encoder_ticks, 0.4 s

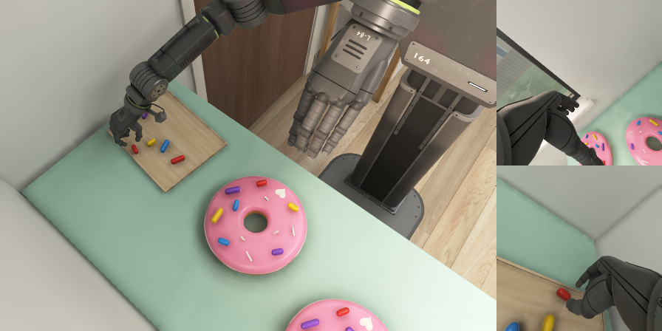R joints 40 60 -51 54 61 -36 23, 556 -574 844, 0 0 -100, 91 -42 0, 13, tips 13 22 104, 12 58 105, 6 36 62, -8 34 55, -18 33 50. L joints 147 -4 -120 73 120 -69 65, 515 -90 1325, 0 0 -100, -100 0 0, 81, tips 13 10 103, 18 -89 104, 3 -90 105, -11 -90 102, -24 -88 86. Torso joints 784. Base. Camera 783 14 1683, -38 -31 -87, -63 77 1
2505,2726,1463,2667,2737,1639,2306,13,13,22,104,12,58,105,6,36,62,-8,34,55,-18,33,50,3719,2008,686,2874,3415,1264,2789,81,13,10,103,18,-89,104,3,-90,105,-11,-90,102,-24,-88,86,784,0,0,2048

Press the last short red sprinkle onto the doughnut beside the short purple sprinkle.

2500,2691,1460,2627,2728,1663,2300,7,13,26,104,13,53,105,6,37,62,-8,33,55,-18,33,49,3720,2008,686,2874,3415,1264,2789,81,13,10,103,18,-89,104,3,-90,105,-11,-90,102,-24,-88,86,784,0,0,2048
